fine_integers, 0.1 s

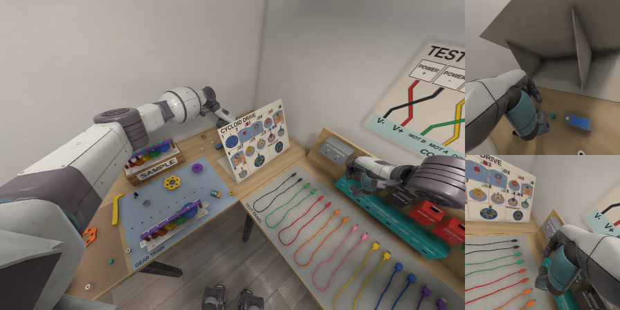R 465 -367 212, 0 0 -100, 100 1 0, 11, tips 24 36 133, 26 80 135, 9 54 93. L 827 145 68, -1 0 -100, -6 100 0, 10, tips 24 -37 133, 26 -79 135, 9 -55 93. Base. Head 9 50. Camera 125 11 710, 64 10 -76, 15 -99 0
46546,-36680,21210,-22134,-22265,-45,1069,2363,3612,13297,2605,8005,13517,891,5436,9277,82746,14455,6761,981,-31279,2,966,2402,-3699,13301,2615,-7947,13488,873,-5464,9300,0,0,0,1500,8706

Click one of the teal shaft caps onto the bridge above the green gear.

46502,-36642,21229,-22135,-22267,-58,1090,2370,3593,13298,2597,8026,13546,892,5438,9291,82820,14452,6410,1029,-31343,-66,970,2425,-3716,13263,2611,-7951,13482,873,-5465,9332,-13,-1,4,1494,8702
